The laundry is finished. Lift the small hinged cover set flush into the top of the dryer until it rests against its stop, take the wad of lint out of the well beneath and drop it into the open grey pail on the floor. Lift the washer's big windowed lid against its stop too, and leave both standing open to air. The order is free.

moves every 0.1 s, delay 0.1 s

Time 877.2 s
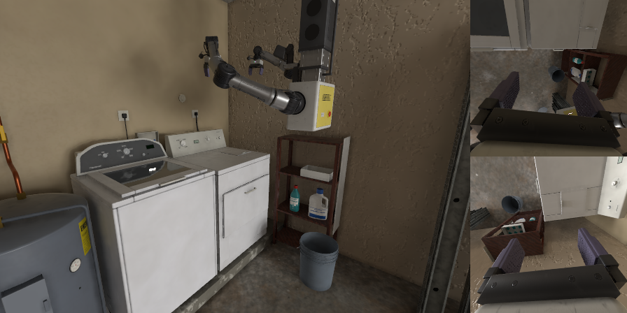C513 R540440728488599493420495560094e609435701 L463454614502594534574476563094e482464540

hold
B503500499
B510500497
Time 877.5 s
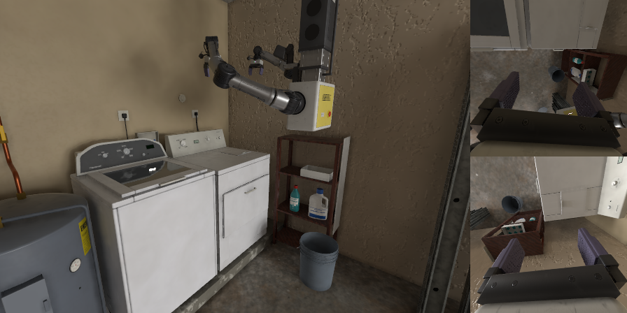C513 R540440728488599493420495560094e609435701 L463454614502594534574476563094e482464540

B520500495
B531500492
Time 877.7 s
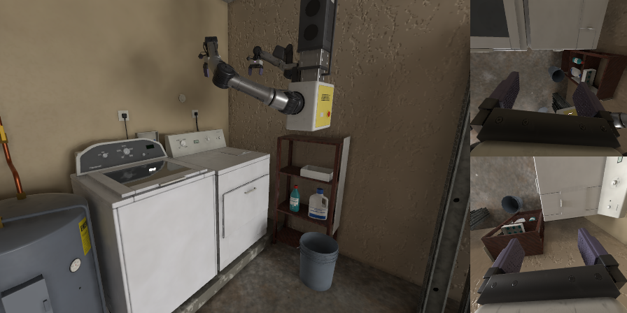C513 R539440730488599493421495561094e608435702 L461455617502594534575476562094e481464542

B541500489
B549501486
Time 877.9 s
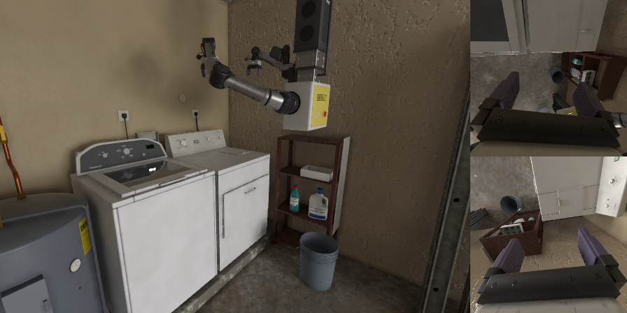C513 R535440736488599493421495562094e605435706 L456454623502594534575476561094e476464547

B556502485
B562502483
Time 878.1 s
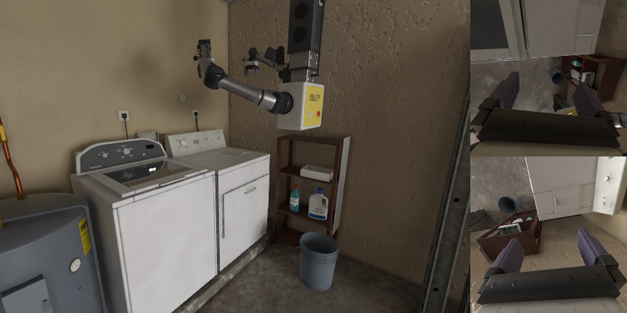C513 R530440744488599493423495563094e599435712 L448454633503594533577476560094e468464556

B566502482
B569504481
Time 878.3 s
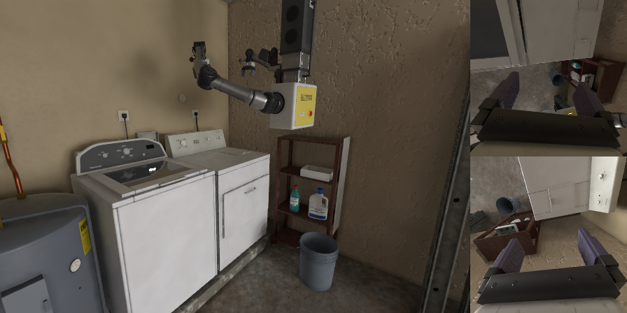C513 R523440755488599493424495565094e592435720 L439454646504594533578476558094e457464567

B571505481
B571506480
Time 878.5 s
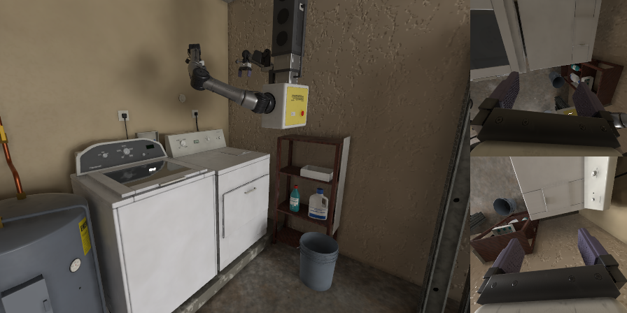C513 R516440766487599494426495567094e584435730 L429454659505594533580476556094e445464580

B568507481
B564507482
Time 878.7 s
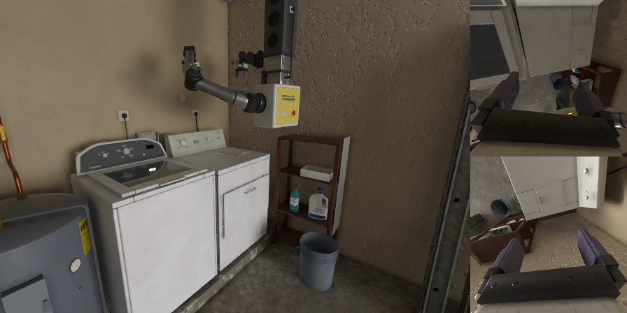C513 R509439777487599494428495569094e576435739 L418454673506594533581476553094e432464594

B560507484
B554508485
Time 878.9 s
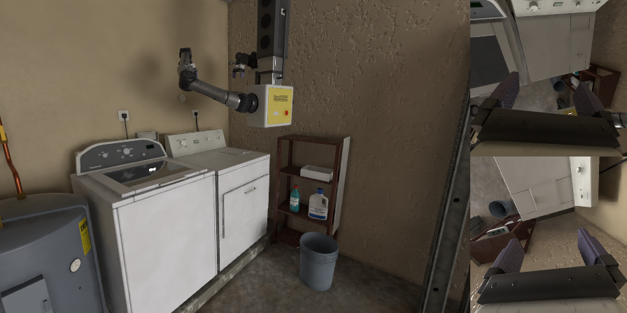C513 R502440787487599494430495571094e568435748 L409454686506594533583476551094e421464607

B546507487
B537506489
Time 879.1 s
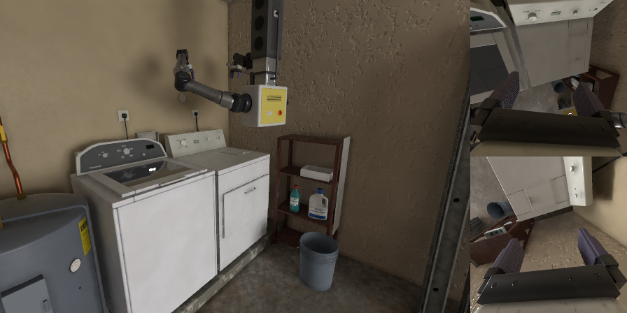C513 R497440796487599495431495573094e562435755 L402454696507594533584477549094e411464617

B528505492
B518503495
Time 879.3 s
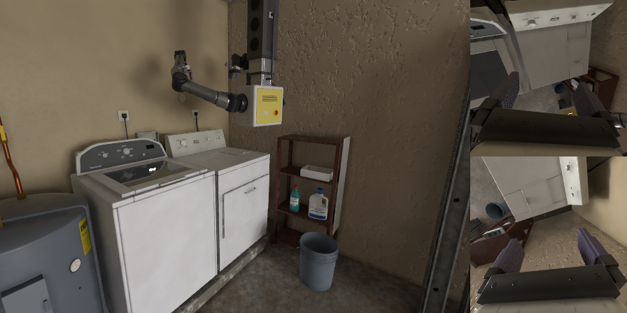C513 R494439801487599495433495574094e557435761 L397454703508594533584476548094e404464625

B508501498
hold
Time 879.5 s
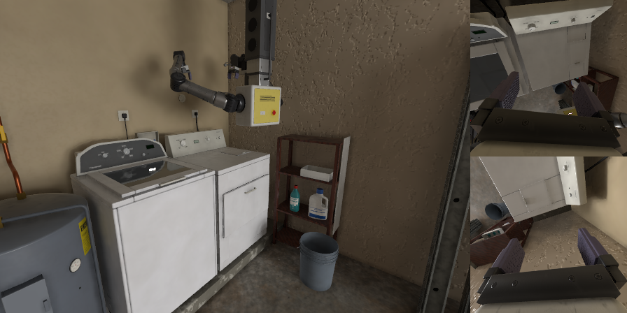C513 R492439804487599495433495574094e555435764 L395454706508594533585476548094e401464629

hold
hold
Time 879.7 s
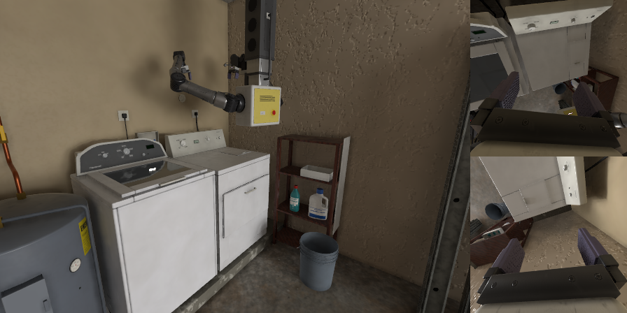C513 R492440803487599495433495574094e554435764 L395454706508594533585476548094e400464630

hold
hold
R501507500500500500486 L501512503500500500460
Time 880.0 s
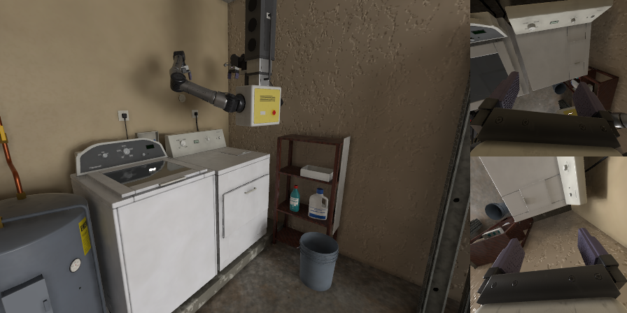C513 R492440803487599495433495574094e555435764 L395454706508594533585476548094e401464629

R502515501 L503526506500499500460
R505524501 L504542508501494499460
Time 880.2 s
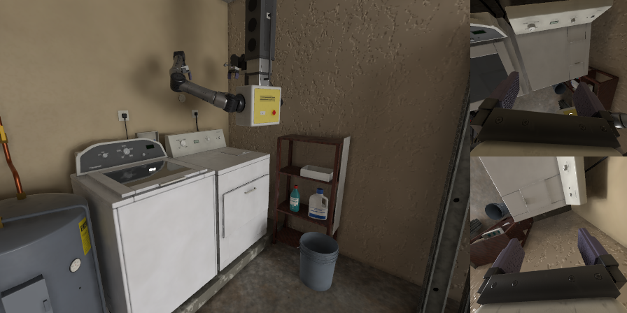C513 R492440803487599495433495574094e556435764 L395456706508594533585477548094e400465629

R506530501 L505549508503488499460
R507536499 L505555507504484498460e493525477
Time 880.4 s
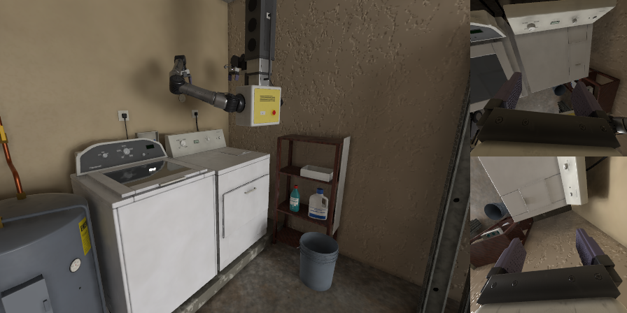C513 R493445804487599495433495574083e560436766 L396464708507594533583476550082e398469627

R507538498500501500500 L506556505504482497500
R508538496500504501500 L506556501504482497500
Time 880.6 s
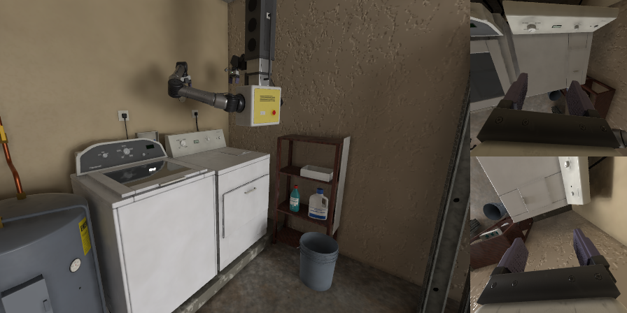C513 R494453804487599495433495574080e566438770 L397475710504593537577474559064e397475623

R508538495500508501500e528508508 L506557498504482497500
R508538494501510501500e526506506 L506556494505482497500
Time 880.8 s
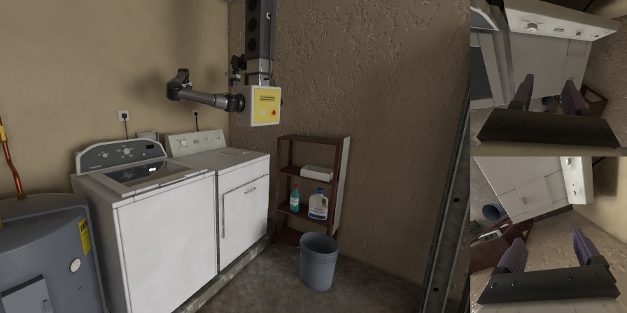C513 R496461803487599496435494576080e572441772 L398487710501592539567470568046e396480618

R508538493501511501500e524507506 L506555490506482496500
R508537492500511502500e523508506 L507554486506483496500
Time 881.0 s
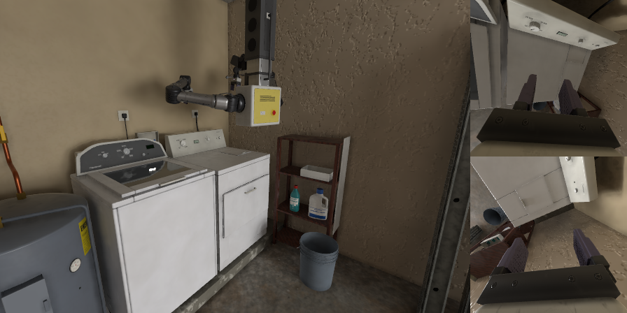C513 R497469802486599498441493580080e578442773 L399499709497591542557467575042e395486613

R508537492500511502500 L508554482505483496500
R508537491501511502500 L508551478506483496500
